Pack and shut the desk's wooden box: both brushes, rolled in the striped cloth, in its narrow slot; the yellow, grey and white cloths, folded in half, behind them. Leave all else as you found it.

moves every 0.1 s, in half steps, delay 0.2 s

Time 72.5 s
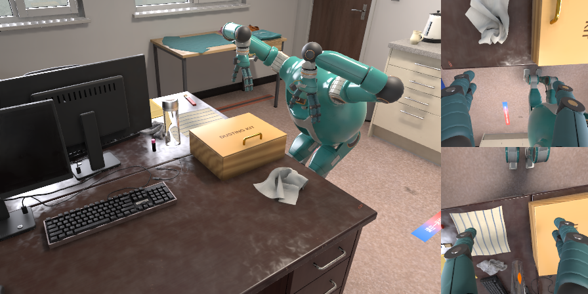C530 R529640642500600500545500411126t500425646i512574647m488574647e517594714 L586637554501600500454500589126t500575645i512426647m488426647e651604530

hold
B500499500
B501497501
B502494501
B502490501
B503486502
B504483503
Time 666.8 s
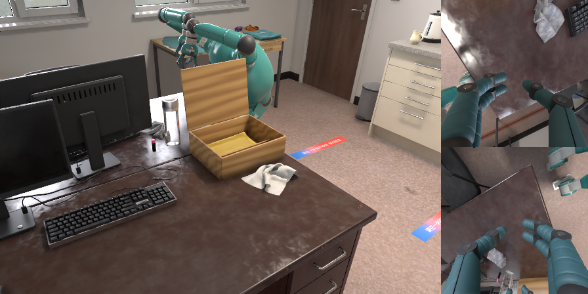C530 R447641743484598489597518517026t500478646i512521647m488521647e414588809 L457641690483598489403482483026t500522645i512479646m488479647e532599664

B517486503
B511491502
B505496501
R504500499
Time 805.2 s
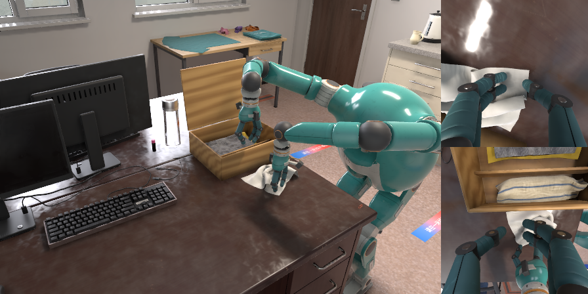C530 R530659538500600500583500555027t500477645i512521647m488521647e545611609 L559696511500600500452500412026t500522646i512479647m488479647e614616466

hold
L500502500
L500504500
L500506500
L500506500
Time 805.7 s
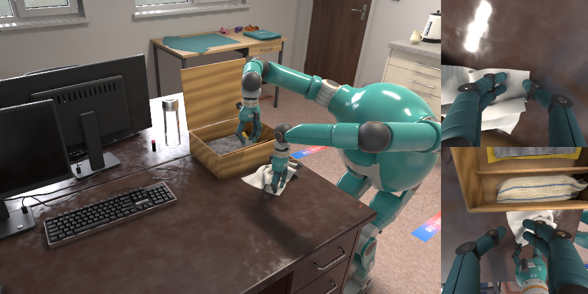C530 R530659538500600500583500555027t500477645i512521647m488521647e544611609 L559697511500600500452500412026t500522646i512479647m488479647e614617466

L500506500
L500508500i500499500
hold
Lm500499500
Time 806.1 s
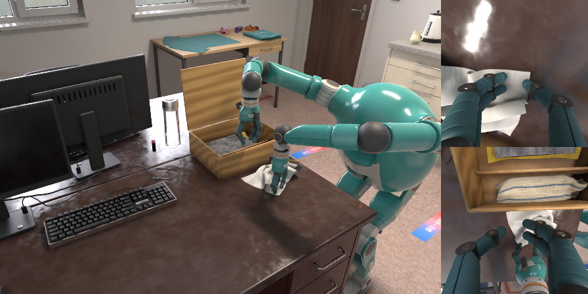C530 R530658538500600500583501555027t500477645i512521647m488521647e544611609 L559698511500600500452500412026t500522646i512480646m488479647e614617466

Lt500501500
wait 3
Lt500495500i500504500m500504500
hold
Lt500495500
Lt500495500i500504501m500504501
Lt500495500m500504501
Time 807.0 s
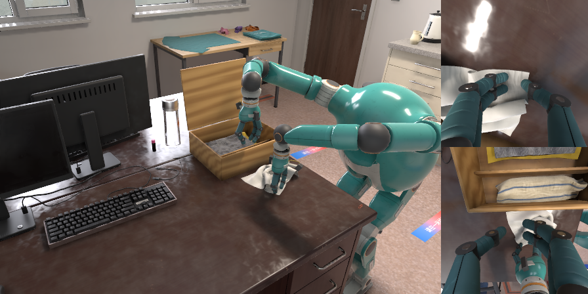C530 R530659538500600500583500555027t500477645i512521647m488521647e545611609 L559698511500600500452500412020t500519645i512482646m488482646e614617466

Lt500495500i500504500m500504500
Lt500495500i500505500m500505500
Lt500495500m500505500
Lt500495500i500504500m500505500
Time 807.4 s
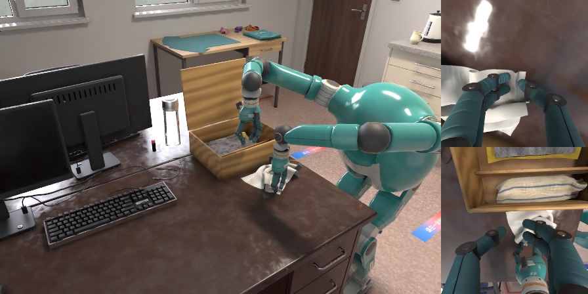C530 R530658538500600500583500555027t500477645i512521647m488521647e545611609 L559698511500600500452500412010t500513646i512486646m488486646e614617466

Lt500495500i500504500m500505500
Lt500495500i500504501m500505500
Lt500495500i500504501m500505500
L502508500t500494499i500505500m500505500
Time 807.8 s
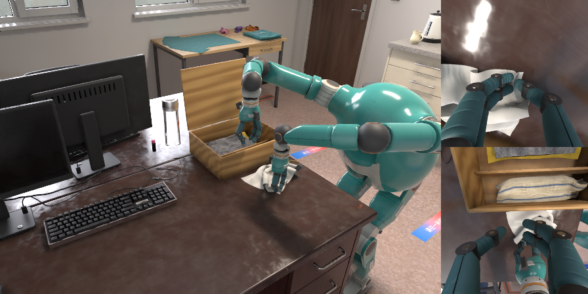C530 R530658538500600500583500555027t500477645i512521647m488521647e544611609 L559698511500600500452500412000t500509646i512491646m488492647e614617466

Lt500498499i500506500m500506500
L502508500i500501499m500507499
Lt500490496i500506497m500506497
Lt500483492i500510495m500510494
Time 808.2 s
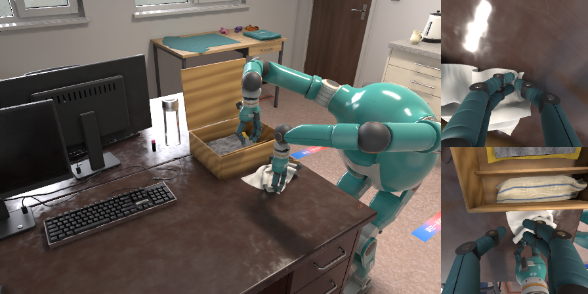C530 R530658538500600500583501555027t500477645i512521647m488521647e545611609 L559697511500600500452500412000t500509647i512493648m488494648e614617466

L500506498t500479490i500514494m500513493
Lt500480490i500514494
L502506500
hold
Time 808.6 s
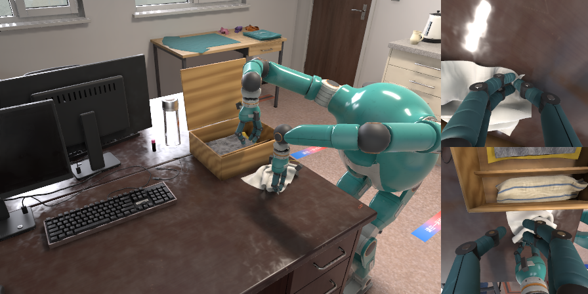C530 R530659537500600500583500555027t500477645i512521647m488521647e544611609 L559698511500600500452500412000t500507646i512494647m488495647e614617466

hold
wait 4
R500500498 L502502498502502500500
R501502496 L503494493502504500500
R505502493 L503486487500506500500
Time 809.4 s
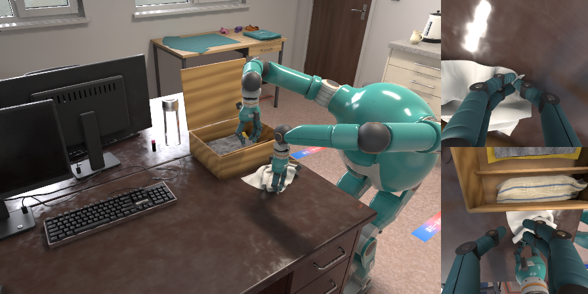C530 R530658538500600500583500555027t500477645i512521647m488521647e545611609 L559698511500600500452500412000t500507646i512494647m488495647e614617466

R506502492 L504478483500510500500
R508502490 L507480478500514500500
R509504486 L508486472500514500500
R512506481 L509492467500514500500
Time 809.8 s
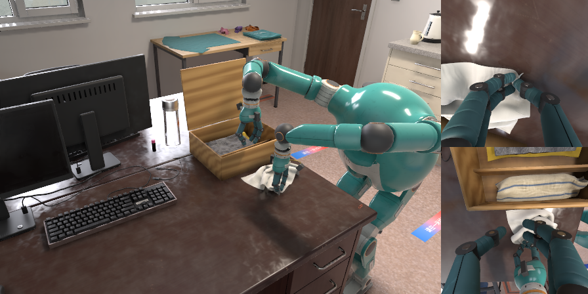C530 R531659536500600500583500555027t500477645i512521647m488521647e544611608 L560695508500600500448500415000t500507646i512494647m488495647e616616463

R514506478 L510496463500516500500
R514506478e499494480 L510498463500516500500
R516506478 L510498461500514500500
R516506478 L512498460500514500500
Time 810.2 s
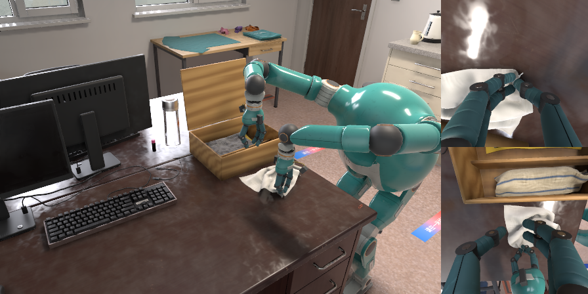C530 R533660533500600500583500555027t500477645i512521647m488521647e544611605 L562693501500600500439500421000t500507646i512494647m488495647e619615457

R513508477 L513500458500514498500
R513508477 L513500458500514498500
R514510478 L512500460498514500500
R514512480 L512500462498512500500
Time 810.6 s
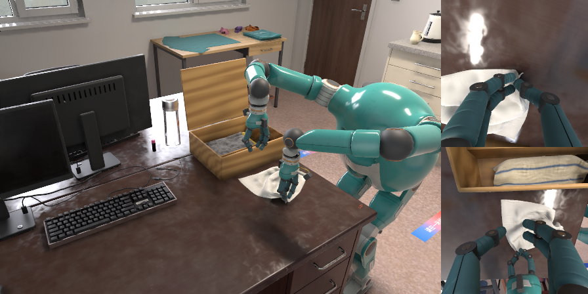C530 R537661527500600500583500555027t500477645i512521647m488521647e544610601 L564692492500600501430501428000t500507646i512494647m488495647e624615451

R512512481 L512500460500510500500
R512516479 L512502460500510500500
R510518481 L510502461500510500500
R511520483 L510502461500510500500
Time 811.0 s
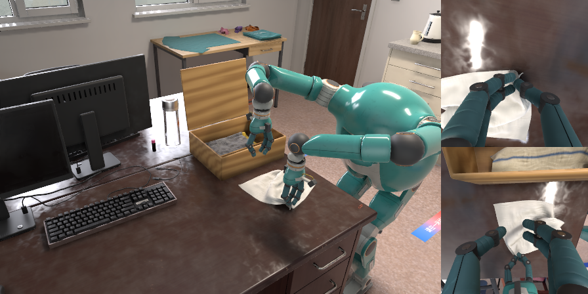C530 R539664523500600500583500555027t500477645i512521647m488521647e543611596 L567692484500600500424500435000t500507646i512494647m488495647e629615446

R512520481 L510502463500508500500
R511520483e500502484 L511502467500508500500
R508518488 L508502472500508500500
R506512490 L505502478
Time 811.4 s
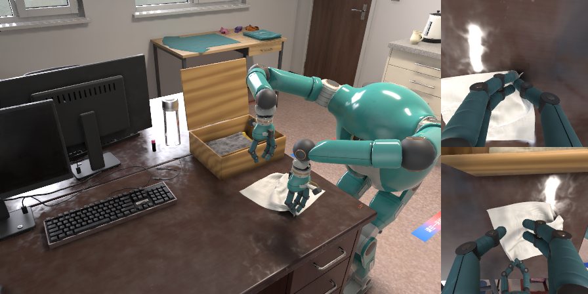C530 R542668519500600500583500555027t500477645i512521647m488521647e543613592 L569693475500600501419501441000t500507646i512494647m488495647e633616441

R503510493 L505500487498502500500
L503500493
hold
hold
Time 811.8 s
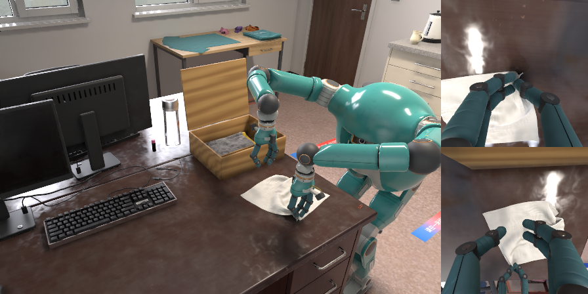C530 R543671516500600500583500555027t500477645i512521647m488521647e543614590 L571693470500600500417500444000t500507646i512494647m488495647e636616439

hold
L500504498t500484492i500511495m500512495
R502500500 L497508497t500491495i500506497m500506497
L497510497t500506498i500494499m500493499
R500500500 L497510497t500503499i500497500m500496499
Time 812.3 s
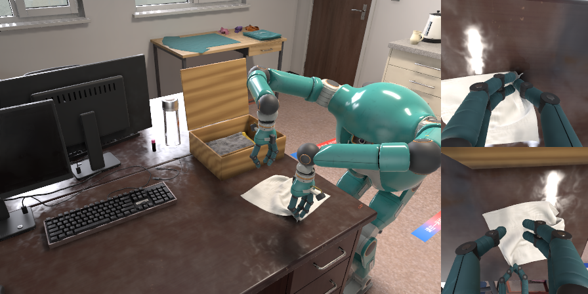C530 R543671516500600500583500555027t500477645i512521647m488521647e543614590 L571693470500600500417500444000t500507646i512494647m488495647e636616439

L497508495t500512500i500488500m500487500
L497508497t500512501i500489501m500488501
Lt500509501m500491501
hold
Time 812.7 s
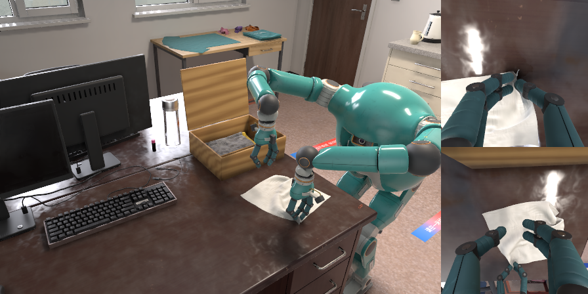C530 R543671516500600500583500555027t500477645i512521647m488521647e543614590 L570696469500600500417500444006t500512645i512489646m488489646e636618439

Lt500501500i500499500m500499500
hold
hold
R502502500 L498492498
R502504502 L497484497t500501500i500499500m500499500
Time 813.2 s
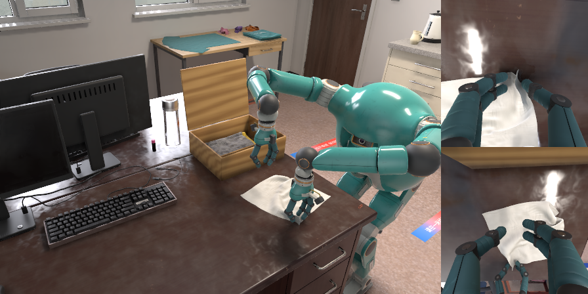C530 R543671516500600500583500555027t500477645i512521647m488521647e543614590 L570696469500600500417500444023t500521646i512481647m488481647e635618439

R503506503 L499476496
R505508503 L500468498t500502500i500498500m500498500
R507510505500498500500 L500464502e505474505
R507512505500496500500 L505462505502496500500i500498500m500498500e505472505
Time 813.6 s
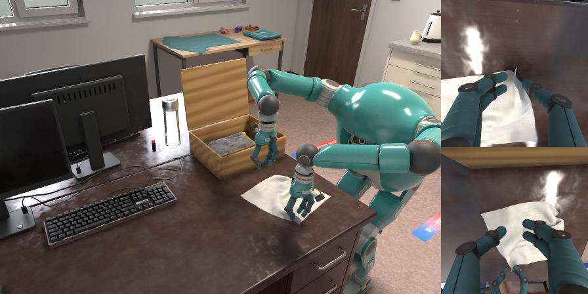C530 R544672517500600500583500555027t500477645i512521647m488521647e543614591 L570692468500600500417500444024t500521646i512480647m488480647e636617439

R508512506500494500500 L514462515502492498500t500501500e509476502
R508512506500494500500t500499500i500501500m500501500 L520462524500492500500e510478500
R508514506500492498500 L526470531500492500500
R508514506500492500500t500499500m500501500 L531476536500490500500t500501500i500499500m500499500
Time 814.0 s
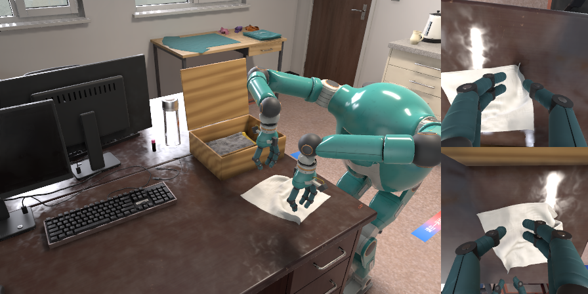C530 R546675518500600500581500558027t500477645i512521647m488521647e543615591 L572684471500600501419501441028t500523646i512478647m488478647e637611439

R508516506500492500500 L531488536500490500500
R508516506500494500500t500499500i500501500m500501500 L526496535500494500500t500501500i500499500m500499500
R507516505500494500500 L526502535502494498500
R507516505500494500500 L529502537502494498500
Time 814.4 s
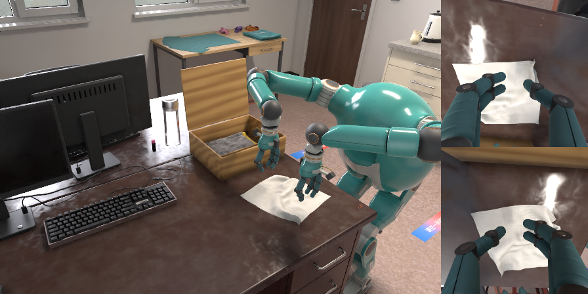C530 R547678519500600500578500563029t500476645i512522647m488522647e542617593 L578679478500600500423500436029t500524646i512477647m488477647e640607439

R508514506500494500500 L526502533500496500500
R505512505500494500500t500499500i500501500m500501500 L521504528500496500500t500501500i500499500m500499500
R503508503 L517506523
R502506502500498500500 L511504514500498500500
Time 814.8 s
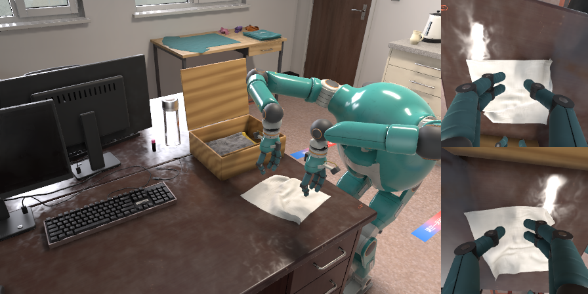C530 R549681521500600500575500566030t500476645i512523647m488523647e542618594 L584680486500600500426500433030t500524646i512477647m488477647e640606440

L506502507
hold
hold
hold
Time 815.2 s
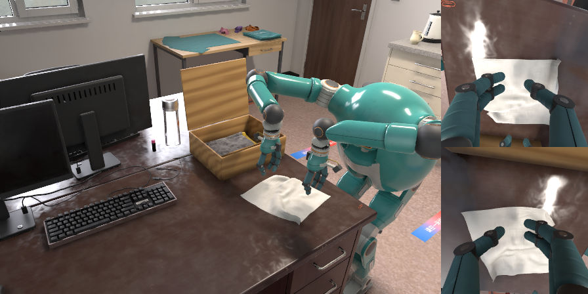C530 R549682521500600500574500567032t500475645i512524647m488524647e542619594 L586681488500600500427500432032t500525646i512476647m488476647e640605440

R500504500 L498504498
R500508502 L495512495
R500514502 L492520494
R500518502 L490524492e494508501
R500522500e500504498 L490530492e492510502
